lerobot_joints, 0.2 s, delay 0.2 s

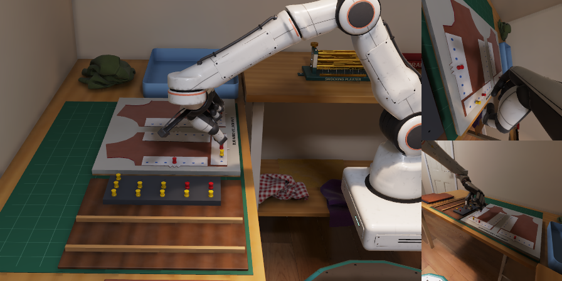R joints -9 25 94 -79 106 41, 542 -96 86, -56 -25 -79, 41 -91 0, 9, tips 24 45 155, 25 89 156, 9 61 105, -14 57 94, -30 55 85. Torso joints 347. Base. Camera 562 1293 785, 0 -89 -46, -100 0 1
{"j1.pos": -8.6, "j2.pos": 25.5, "j3.pos": 94.5, "j4.pos": -79.1, "j5.pos": 106.1, "j6.pos": 41.4, "grip.pos": 7, "thumb_x.pos": 23.8, "thumb_y.pos": 44.7, "thumb_z.pos": 155.0, "index_x.pos": 24.7, "index_y.pos": 89.0, "index_z.pos": 156.5, "middle_x.pos": 9.1, "middle_y.pos": 61.3, "middle_z.pos": 105.3, "ring_x.pos": -14.0, "ring_y.pos": 56.9, "ring_z.pos": 93.9, "little_x.pos": -29.9, "little_y.pos": 55.5, "little_z.pos": 84.7, "t1.pos": 346.6, "forward.pos": 0.0, "left.pos": 0.0, "turn_left.pos": 0.0}

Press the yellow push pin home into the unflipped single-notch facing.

{"j1.pos": -7.7, "j2.pos": 19.2, "j3.pos": 98.5, "j4.pos": -74.7, "j5.pos": 99.5, "j6.pos": 46.6, "grip.pos": 7, "thumb_x.pos": 23.9, "thumb_y.pos": 45.5, "thumb_z.pos": 155.0, "index_x.pos": 24.7, "index_y.pos": 88.7, "index_z.pos": 156.3, "middle_x.pos": 9.0, "middle_y.pos": 61.5, "middle_z.pos": 105.6, "ring_x.pos": -14.1, "ring_y.pos": 57.1, "ring_z.pos": 94.1, "little_x.pos": -29.5, "little_y.pos": 55.5, "little_z.pos": 84.7, "t1.pos": 346.5, "forward.pos": 0.2, "left.pos": 0.0, "turn_left.pos": 0.0}
